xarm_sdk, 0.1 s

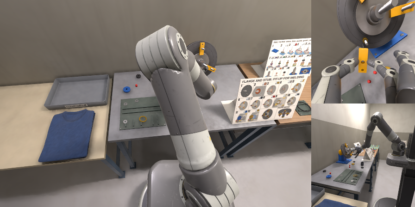R 691 -47 1055, 84 10 -53, -29 -75 -59, 21, tips 0 -24 175, 30 95 176, 0 20 177, -30 95 177. Base. Head 0 54. Camera 14 157 1695, 59 0 -81, 0 -100 0
arm.set_servo_cartesian([691.3, -47.1, 1055.3, -131.9, -37.1, -55.0])
arm.set_gripper_position(116)
arm.move_thumb(0.0, -23.6, 175.3)
arm.move_index(30.3, 94.7, 176.3)
arm.move_middle(0.0, 20.5, 177.4)
arm.move_ring(-30.3, 94.8, 176.5)
base.move(0.0, 0.0, 0.0)
head.move(-0.1, 53.9)

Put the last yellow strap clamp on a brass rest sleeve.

arm.set_servo_cartesian([702.8, -75.0, 1067.0, -121.5, -29.9, -66.2])
arm.set_gripper_position(35)
arm.move_thumb(0.0, -14.9, 172.4)
arm.move_index(30.3, 94.3, 176.4)
arm.move_middle(0.0, 6.7, 172.1)
arm.move_ring(-30.3, 94.7, 176.6)
base.move(-0.1, 0.0, 0.0)
